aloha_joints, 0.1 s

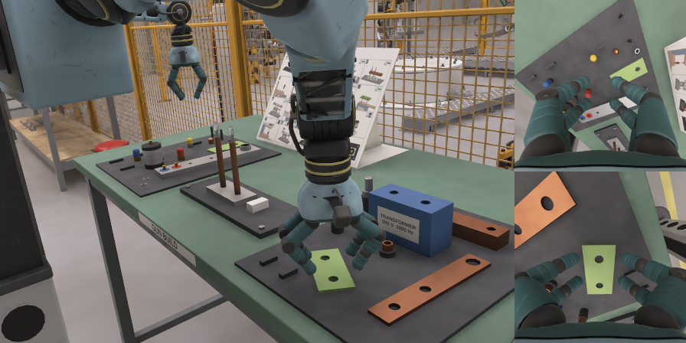R joints 35 94 -80 131 -120 56 79, 265 -351 29, 0 0 -100, -85 53 0, 49, tips 19 -33 116, 19 33 116, -19 33 116, -19 -33 116. L joints 86 75 -94 94 -92 82 -12, 464 427 165, 0 0 -100, 86 -50 0, 27, tips 19 22 131, 19 -22 131, -19 -22 131, -19 22 131. Torso joints 803. Base. Camera -129 -778 381, 52 79 -33, 81 -58 -9
[1.500, 1.315, -1.633, 1.633, -1.601, 1.438, -0.206, 0.25, 0.019, 0.022, 0.131, 0.019, -0.022, 0.131, -0.019, -0.022, 0.131, -0.019, 0.022, 0.131, 0.617, 1.646, -1.389, 2.290, -2.093, 0.970, 1.372, 0.44, 0.019, -0.033, 0.116, 0.019, 0.033, 0.116, -0.019, 0.033, 0.116, -0.019, -0.033, 0.116, 0.803, 0.000, 0.000, 0.000]

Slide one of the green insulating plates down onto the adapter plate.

[1.500, 1.314, -1.633, 1.633, -1.601, 1.438, -0.206, 0.25, 0.019, 0.022, 0.131, 0.019, -0.022, 0.131, -0.019, -0.022, 0.131, -0.019, 0.022, 0.131, 0.611, 1.622, -1.394, 2.266, -2.106, 0.964, 1.375, 0.44, 0.019, -0.033, 0.116, 0.019, 0.033, 0.116, -0.019, 0.032, 0.116, -0.019, -0.032, 0.116, 0.803, 0.000, 0.000, 0.000]
